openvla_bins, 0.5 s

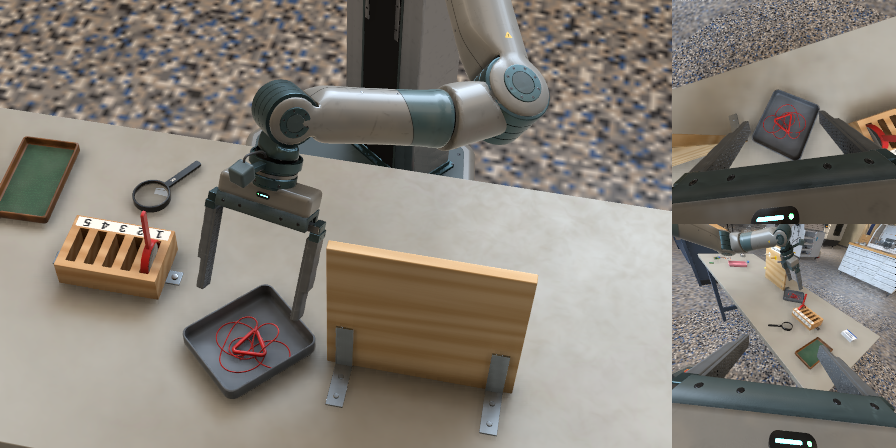R -456 -410 1761, 49 87 -6, -81 43 -41, 128. L -115 94 1513, -20 91 37, -92 -30 24, 128. Camera 1322, 0 -65 -76

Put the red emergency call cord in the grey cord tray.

128 128 128 128 128 128 255 132 106 115 122 126 130 254
